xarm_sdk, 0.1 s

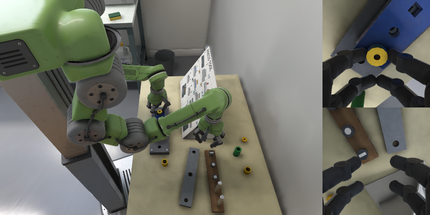R 409 -220 151, 0 0 -100, -69 73 0, 35, tips 18 -26 146, 18 25 146, -18 25 146, -18 -26 147. L 278 70 79, -3 7 -100, -95 -32 0, 21, tips 18 19 146, 18 -18 147, -18 -7 143, -18 8 143. Base. Camera 113 -603 927, 17 62 -77, 94 -32 -5
right.set_servo_cartesian([408.6, -219.9, 150.9, 179.8, -0.2, -136.5])
right.set_gripper_position(234)
right.move_thumb(18.2, -25.5, 146.1)
right.move_index(18.4, 25.2, 146.4)
right.move_middle(-18.4, 25.0, 146.3)
right.move_ring(-18.4, -25.5, 146.8)
left.set_servo_cartesian([277.7, 70.3, 78.9, 179.8, 4.1, -71.5])
left.set_gripper_position(144)
left.move_thumb(18.3, 19.1, 146.4)
left.move_index(18.4, -18.3, 146.6)
left.move_middle(-18.4, -6.6, 142.8)
left.move_ring(-18.4, 7.6, 143.0)
base.move(0.0, 0.0, 0.0)

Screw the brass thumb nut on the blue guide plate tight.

right.set_gripper_position(233)
right.move_thumb(18.2, -25.6, 146.1)
right.move_index(18.4, 25.3, 146.3)
right.move_middle(-18.4, 25.1, 146.3)
right.move_ring(-18.4, -25.0, 146.0)
left.set_servo_cartesian([277.7, 69.0, 79.5, 179.8, 4.1, -70.5])
left.set_gripper_position(158)
left.move_thumb(18.3, 20.1, 146.4)
left.move_index(18.4, -20.3, 146.6)
left.move_middle(-18.4, -8.2, 142.6)
left.move_ring(-18.4, 9.6, 143.0)
base.move(-0.1, 0.0, 0.0)
